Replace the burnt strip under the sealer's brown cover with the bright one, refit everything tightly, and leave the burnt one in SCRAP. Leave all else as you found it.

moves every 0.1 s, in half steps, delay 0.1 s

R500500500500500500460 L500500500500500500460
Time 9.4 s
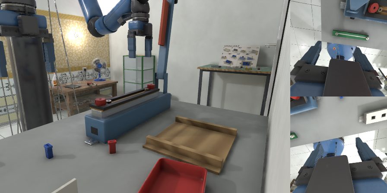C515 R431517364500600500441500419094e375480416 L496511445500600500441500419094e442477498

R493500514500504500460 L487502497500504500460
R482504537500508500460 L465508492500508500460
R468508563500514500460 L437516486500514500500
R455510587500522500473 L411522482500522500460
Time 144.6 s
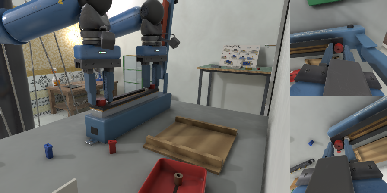C515 R474534362500600500578500562032e397488377 L506534409500600499579500562032e445481460

L500500500500500500500
hold
R500498500500500500486 L500500500500500500486
hold
hold
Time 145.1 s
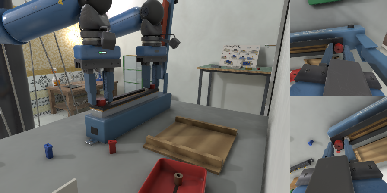C515 R474534362500600500578500562032e397488377 L506534409500600500578500562032e445481460

hold
R500500500500508500500 L498498500500508500500
R500500500500544500500 L498498500500544500500
R500500500500582500490 L498498500500582500493
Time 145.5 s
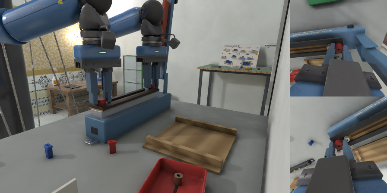C515 R474534362500600500580500560025e397488377 L506534409500600500580500560023e445481460

R500500500500598500500 L498498500500598500500
R500500500500600500500 L500498500500600500500
R500500500500602500500 L500498500500602500504
R500500500500602500500 L500498500500602500500
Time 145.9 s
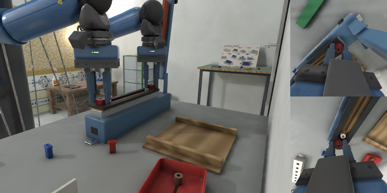C515 R474534362500600500600500495025e396488377 L506534409500600500600500495023e445481460

R500500500500600500500 L500498502500602500500
R500500500500602500500 L500498502500602500500
R500500500500602500500 L500498500500600500500
R500500500500602500500 L500498500500602500500
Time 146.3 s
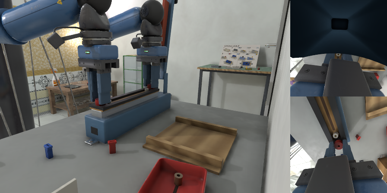C515 R474534362500600500567500426025e396488377 L506534409500600500567500426023e445481460

R500500500500602500500 L502498500500602500500
R500500500500602500500 L502498500500602500500
R500500500500602500500 L502498500500602500500
R500500500500600500500 L502498500500602500500
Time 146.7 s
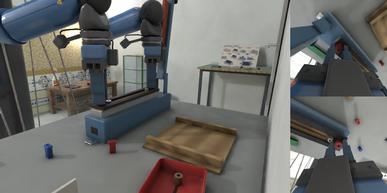C515 R474534362500600500505500400025e396488377 L506534409500600500505500400023e445481460

R500500500500600500500 L502498500500600500500
R500500500500602500500 L502498500500602500500
R500500500500602500500 L502498500500602500500
R500500500500598500500 L501498498500596500500
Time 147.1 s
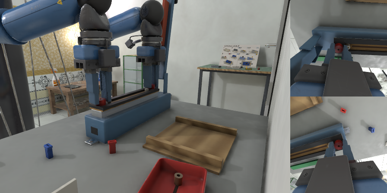C515 R474534362500600500433500425025e396488377 L506534410500600500433500426023e445481460

R500500500500460500500 L500500500500460500500
hold
hold
hold
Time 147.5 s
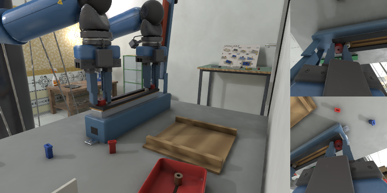C515 R474534362500600500423500436023e396488377 L506534410500600500422500437023e445481460

R500500500500502500504
L500500500500526500500
R500500500500500500500 L500500500500570500500
L500500500500598500500
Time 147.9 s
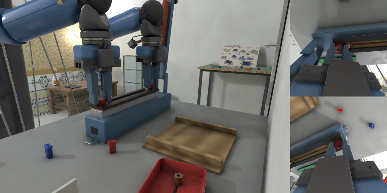C515 R474534362500600500425500434023e396488377 L506534410500600500420500441023e445481460

L500500500500606500500
L500500500500500500500
L500500500500454500490
L500500500500484500490
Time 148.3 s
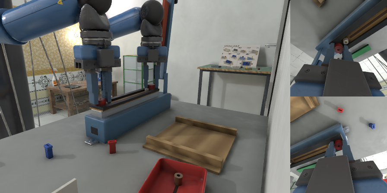C515 R474534362500600500425500433023e396488377 L506534410500600500402500480025e445481460

hold
hold
L500500500500500500509
hold
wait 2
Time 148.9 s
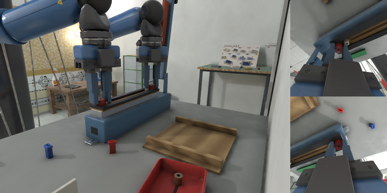C515 R474534362500600500425500433023e396488377 L506534410500600500404500473027e445481460

hold
L500498500500486500500
L500498500500460500500
L500498500500446500500
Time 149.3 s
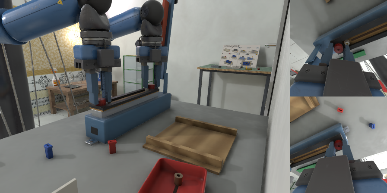C515 R474534362500600500425500433023e396488377 L506534410500600500407500464032e445481460

L500498500500442500500
L500498500500458500500
L500498500500482500500
hold
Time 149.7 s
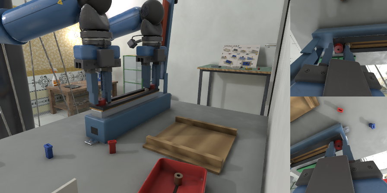C515 R474534362500600500425500433023e396488377 L506534410500600500425500434032e445481460

hold
L500500500500500500485
hold
hold
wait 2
